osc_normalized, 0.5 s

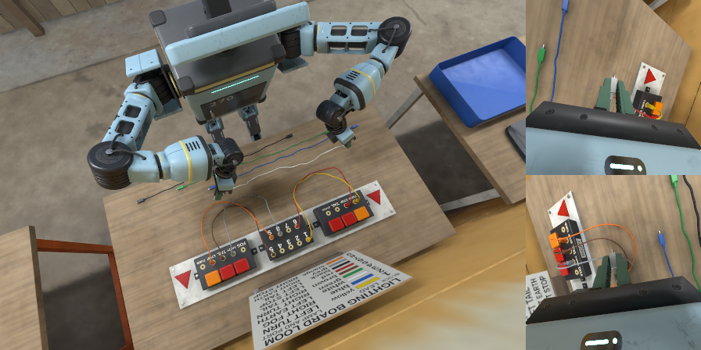R 417 -198 1010, 26 -44 -86, -94 9 -33, 11. L 426 334 1008, 30 43 -85, 93 5 36, 11. Base. Camera 689 -137 1885, -30 13 -95, 40 91 0

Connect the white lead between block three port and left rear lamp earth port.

[0.251, 0.409, 0.117, 0.400, -0.374, -0.040, 1.00, 0.221, -0.340, 0.121, -0.426, -0.353, 0.034, 1.00, 0.000, 0.000, 0.000]
